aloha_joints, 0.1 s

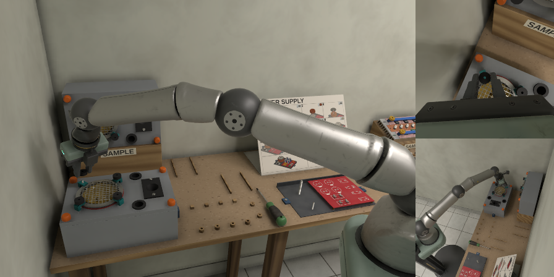R joints -3 69 1 35 -16 55 38, 848 -7 181, 37 -19 -91, -47 -88 -1, 24. Torso joints 566. Base. Camera 295 597 670, 26 -85 -45, -95 -31 4
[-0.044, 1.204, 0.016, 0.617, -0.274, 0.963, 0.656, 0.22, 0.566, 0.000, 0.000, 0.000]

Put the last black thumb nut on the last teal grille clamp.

[-0.048, 1.232, 0.014, 0.596, -0.281, 0.946, 0.643, 0.00, 0.566, 0.000, 0.000, 0.000]
